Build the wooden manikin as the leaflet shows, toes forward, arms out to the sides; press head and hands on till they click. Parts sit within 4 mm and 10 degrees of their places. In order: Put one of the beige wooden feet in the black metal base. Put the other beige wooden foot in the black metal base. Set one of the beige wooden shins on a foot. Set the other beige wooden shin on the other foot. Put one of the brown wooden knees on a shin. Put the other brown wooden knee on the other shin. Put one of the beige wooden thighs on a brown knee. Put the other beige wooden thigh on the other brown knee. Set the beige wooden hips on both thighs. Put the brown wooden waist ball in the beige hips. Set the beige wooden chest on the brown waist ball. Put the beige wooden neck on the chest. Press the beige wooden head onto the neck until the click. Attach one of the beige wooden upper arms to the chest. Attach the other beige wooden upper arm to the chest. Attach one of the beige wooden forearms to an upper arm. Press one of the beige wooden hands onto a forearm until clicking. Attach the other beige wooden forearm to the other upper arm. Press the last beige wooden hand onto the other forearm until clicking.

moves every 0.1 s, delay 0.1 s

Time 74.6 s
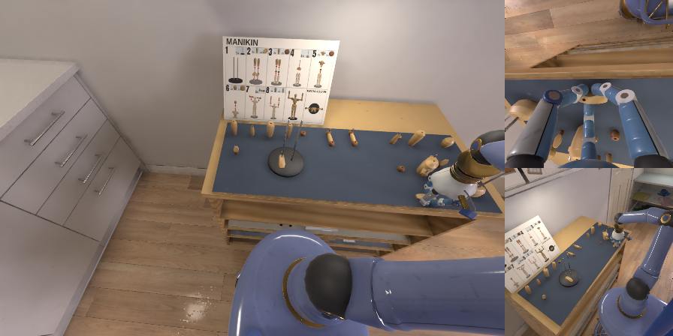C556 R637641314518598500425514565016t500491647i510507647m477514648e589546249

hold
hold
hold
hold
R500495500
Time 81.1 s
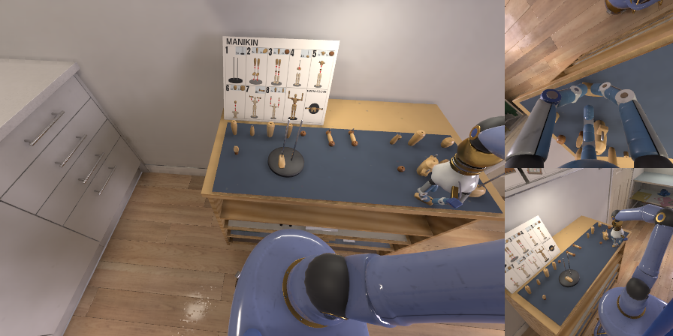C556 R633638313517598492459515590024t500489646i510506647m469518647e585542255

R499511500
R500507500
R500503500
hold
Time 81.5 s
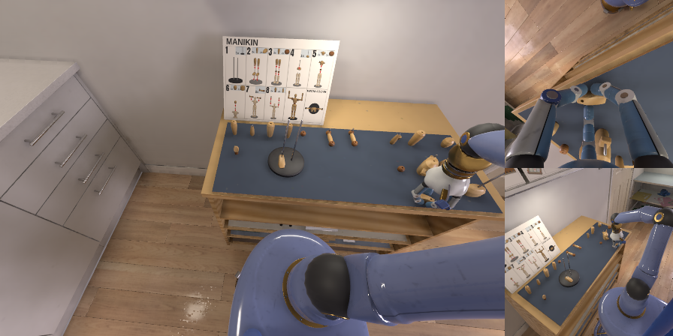C556 R633641313517598491461515591023t500489646i510506647m469518647e586543255

hold
R501500500i500501500
R501499500
Ri500502501
Ri500501500
Ri500499500
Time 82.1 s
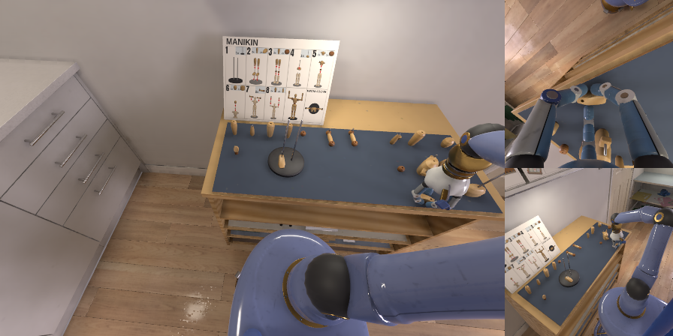C556 R633641313517598491461515591023t500489646i510506647m469518647e586543255

hold
Ri500499500
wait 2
Rm503498500
hold
Rm503498500
Rm504498500
hold
Rm504498500
Rm504498500
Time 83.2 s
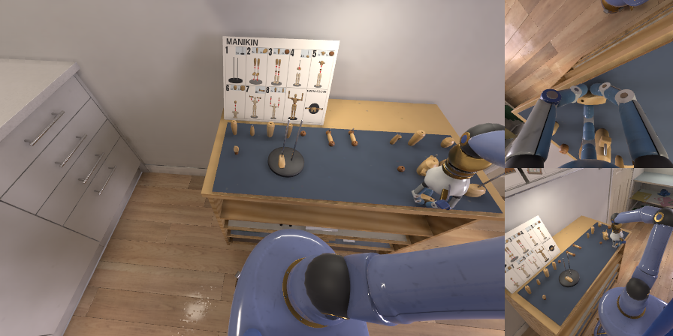C556 R633641313517598491461515591019t500489646i510506647m474515647e586543255

hold
hold
Rt500502500m503498499
Rt500503500m504498499
Rt500504500i499501500m505497499
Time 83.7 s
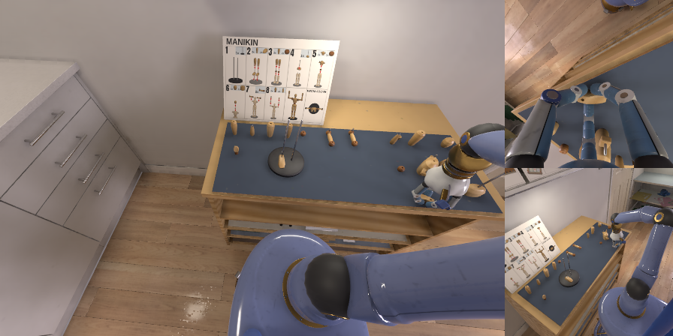C556 R633641313517598491461515591017t500490647i510506647m476514647e586543255

Rt500504499m506497498
hold
Ri499501499
Rt500501499i498501499
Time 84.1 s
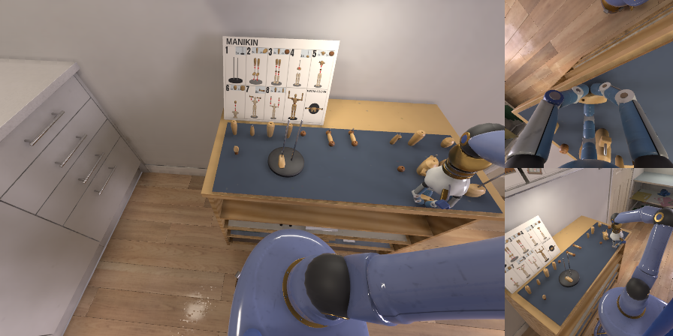C556 R633641313517598491461515591016t500491647i511506647m477514647e586543255

Rt500500499m504496498
hold
hold
hold
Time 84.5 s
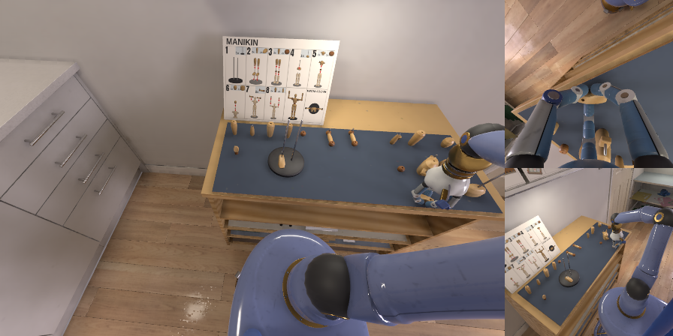C556 R633641313517598491461515591017t500490646i510506646m477513647e586543255

R500496500
R500493500
R500491500
R500491500
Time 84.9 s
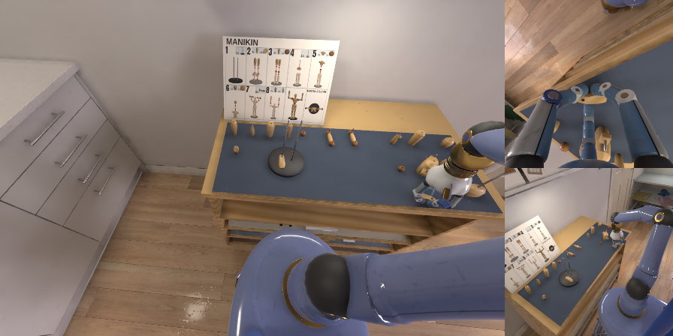C556 R633638313517598491461515591016t500490646i510506646m477513647e585543255

hold
hold
hold
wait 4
R499497500
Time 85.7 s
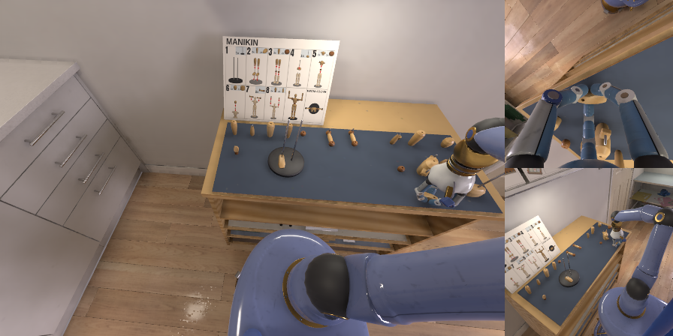C556 R633637313517598491461515591016t500490646i510506646m477513647e585542255

R498494501500499500500
R494490503500496500500
R488487504499492501500
R480482507499487502500e485492499
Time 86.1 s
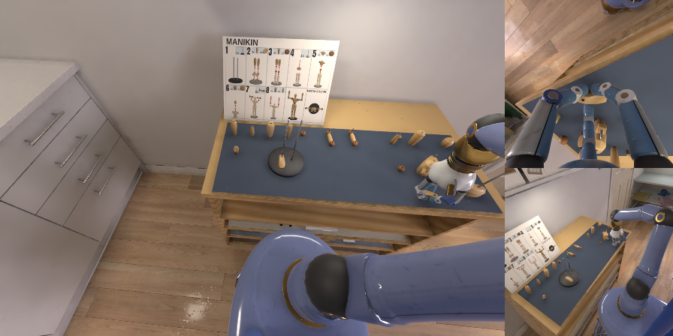C556 R630633314517598492455515588016t500490646i510506646m477513647e582541254

R473479510499482503500e482490499
R465477514499476504500e481490497
R459476516499472504500
R454476517499470504500
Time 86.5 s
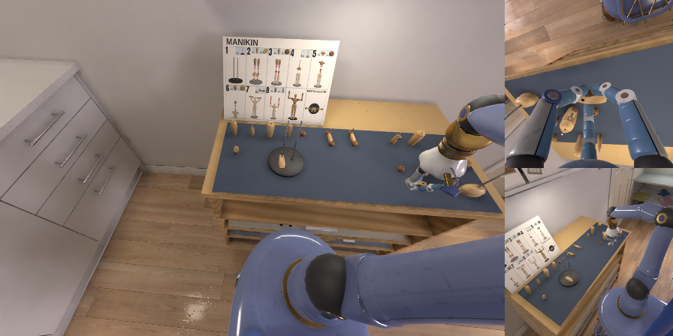C556 R616624320515599496428513568016t500490646i510506646m477513647e573536253

R453477518499468504500
R453477518499468504500
R452477518500468504500
R452476518500468504500
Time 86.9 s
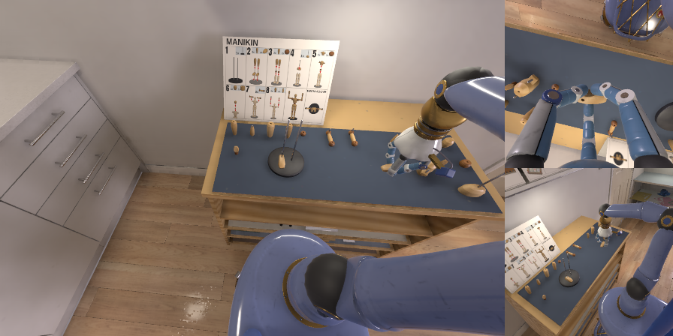C556 R596614328511599501405510528016t500490646i510506646m477513647e570535250

R452476518500468503500
R452477518501468503500
R453477518502467502500
R453477518502467502500
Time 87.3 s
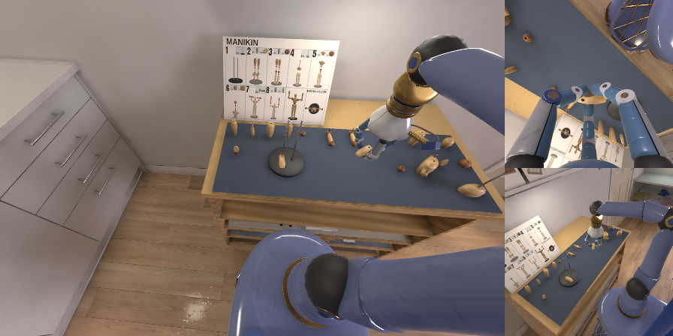C556 R575604336507600506402508481016t500490646i510506646m477513647e573536251

R452476519502468501500e508503516
R452477518502468500500
R453477518503468500500
R456478517503470500500
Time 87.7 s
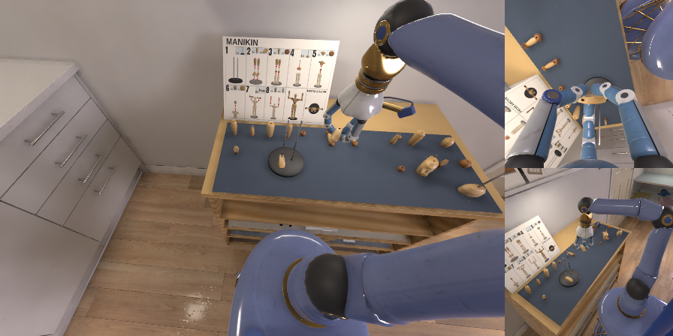C556 R555594344503599511422509438016t500490646i510506646m477513647e574537259

R460480515503473500500
R467484513503478500500
R474488510503483500500
R483492507502488500500
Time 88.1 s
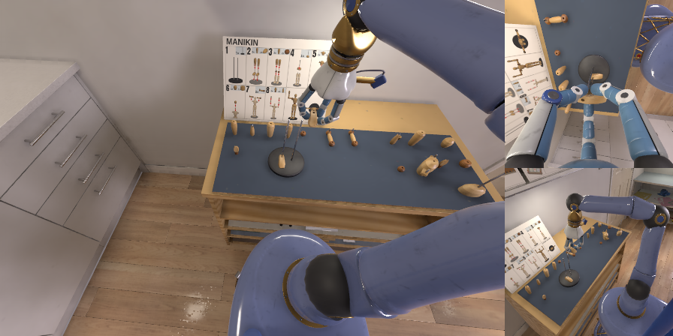C556 R539586350499599515450513415016t500490646i510506646m477513647e572536266

R490494504501493500500e501501508
R495497502501497500500
hold
hold
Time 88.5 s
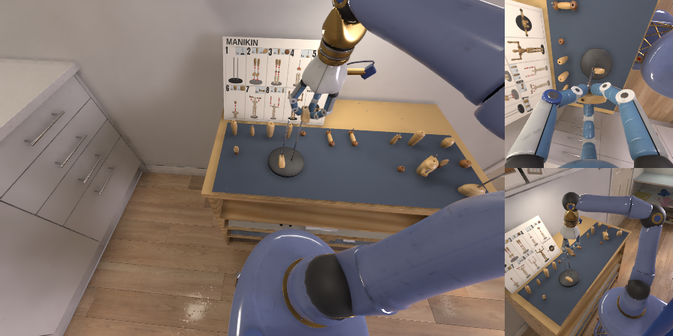C556 R537585351498599516453514413016t500490646i510506646m477513647e572536268

hold
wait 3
R500502500
R500505500
R501508500499500500500
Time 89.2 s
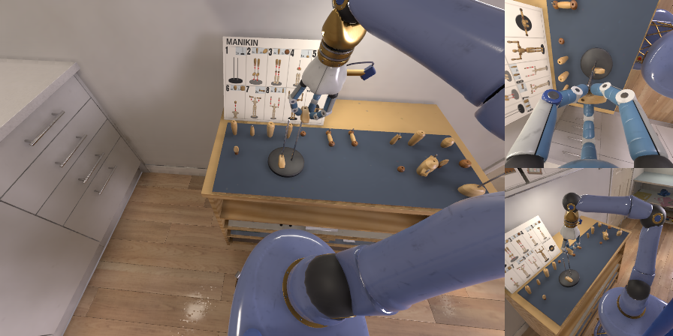C556 R537586351498599516453514413016t500490646i510506646m477513647e572536268

R501511499
R500511500
R500509500
R500508500500500499500
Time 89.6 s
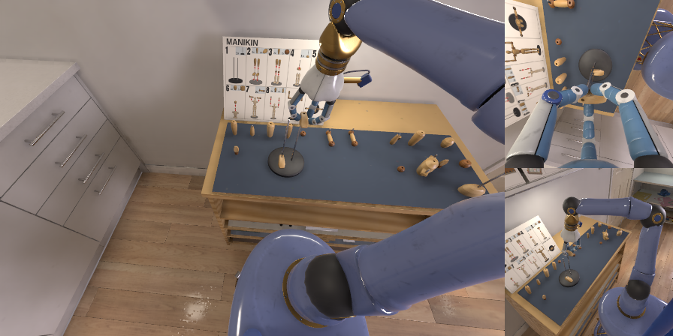C556 R537591351498599515453513412016t500490646i510506646m477513647e573537268

R500507500
R500506500
R501506500
R500504500
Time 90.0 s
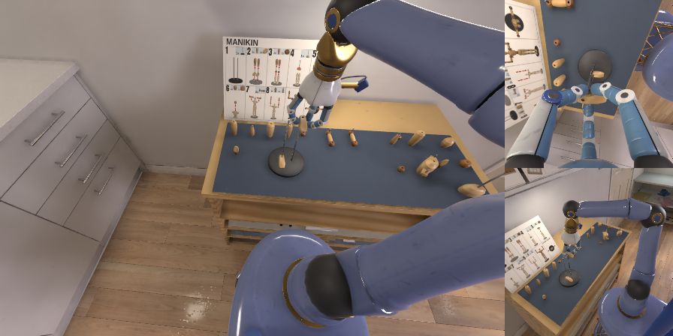C556 R537594351499599515453513412016t500490646i510506646m477513647e573537268

R500503500
Rt500500501i500500501m501501500
hold
Ri499499500
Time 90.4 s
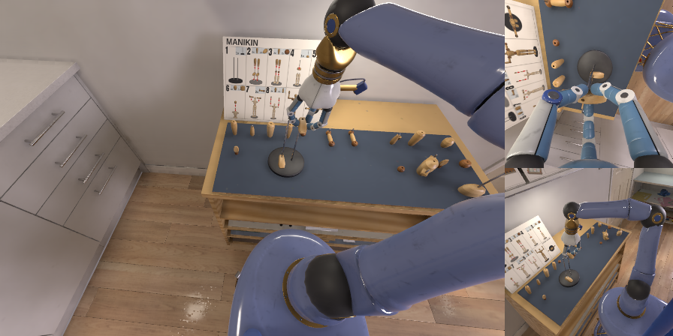C556 R537595351499599515453513412018t500490647i511506647m476514647e573537268

Rm502499500
Ri497500499m503498500
Rt500501498i497501498m504497499
hold
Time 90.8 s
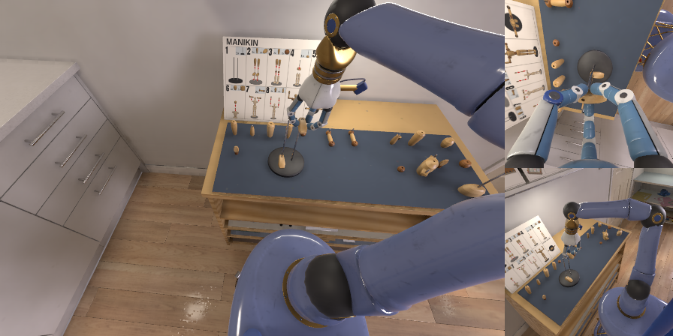C556 R537594351499599515453513412016t500490647i510505647m476514647e573537268

hold
R500502499501500501500t500500501i501501500m501499499
R500506499503500502500t500501501i501501501
R501512499506499504500t500502500i500501501
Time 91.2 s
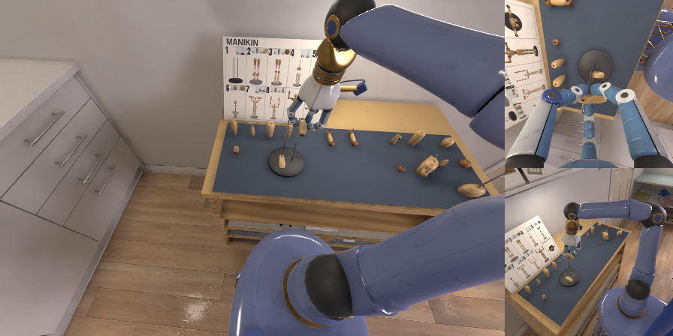C556 R537596351497598519453515413017t500490647i511506646m476514647e574537267

R501518499509499506500t500502500i499500501m502499499
R502522499511499506500i498500500
R501525498510499506500t500501500i497500500m503499499
R500527498507499505500
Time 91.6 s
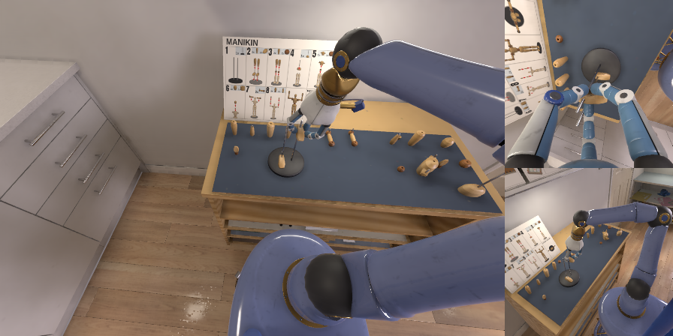C556 R537605351489595531453523415016t500491647i510506647m476514647e583541260

R500527499504500503500
R500527500502500501500
R500527500
R500526500e501501505
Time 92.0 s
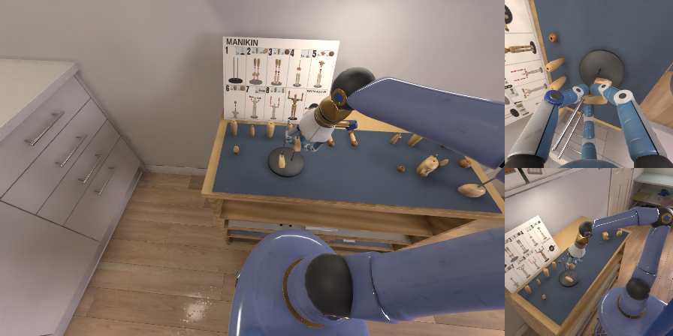C556 R537617351487593534453524415016t500491647i509505647m476514647e584542259

R500526499
R500527499
R499526500
R500524500
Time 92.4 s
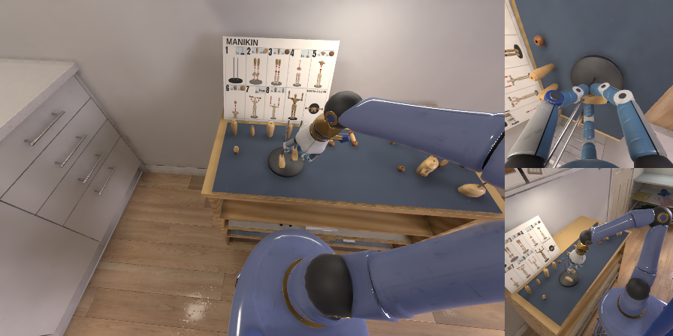C556 R537628350487593534453524415016t500491647i509505647m476514647e583541262

R500521500
R500516500
R499511500
R500506500
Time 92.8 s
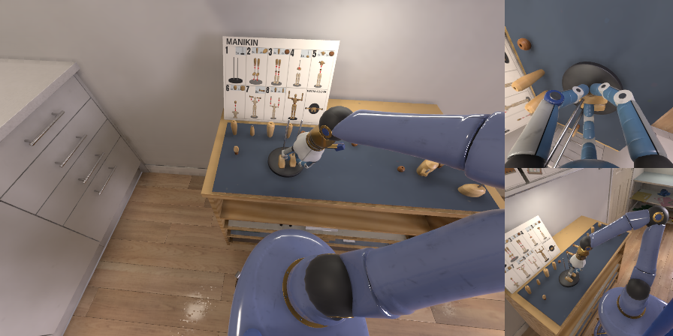C556 R537636350487593534453524415015t500491647i509505647m476514647e581541265

hold
R500501500
hold
R499500500
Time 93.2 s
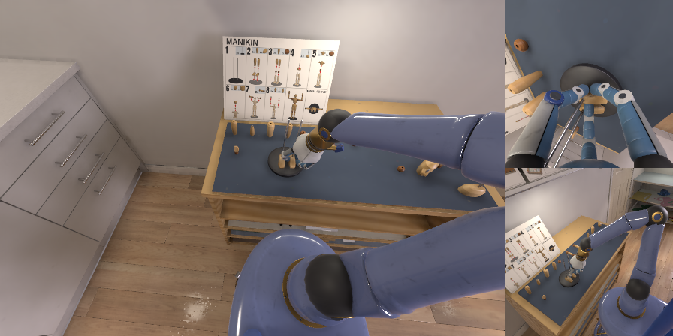C556 R537636350487593534453524415016t500491647i509505647m476514647e581541266

hold
hold
Rt500497500i503501500m498501500
Rm496502500
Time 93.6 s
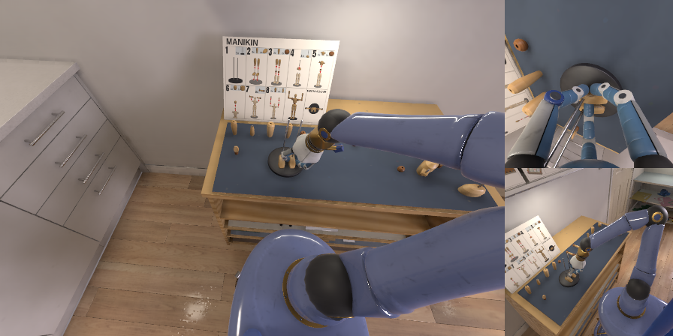C556 R537636350487593534453525415017t500490647i510505647m475514647e581540266

Rt500497500i502502500m497502500
Rt500497500i502502500
Rt500497500i502502500m501500500
Rt500497499i503501500
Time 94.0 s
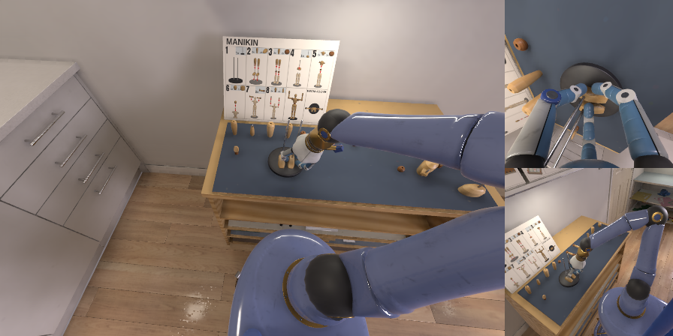C556 R537636350487593534453525415023t500487647i512507647m473516647e581540266

Rt500496500i503502500m501499500
hold
Ri502502500
Rt500499500
hold
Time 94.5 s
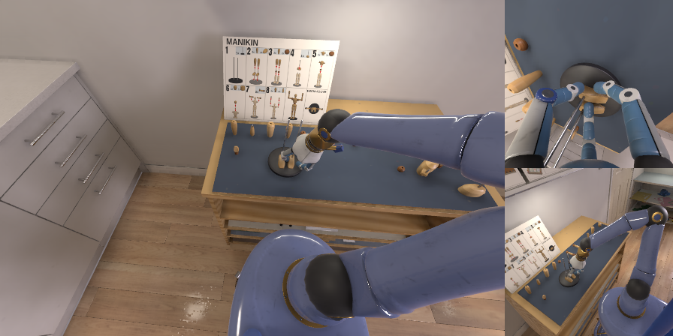C556 R537636350487593534453525415028t500483647i516510647m474515647e581540266

hold
Ri497498500m503499500
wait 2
Ri497498499
Rm501499500
hold
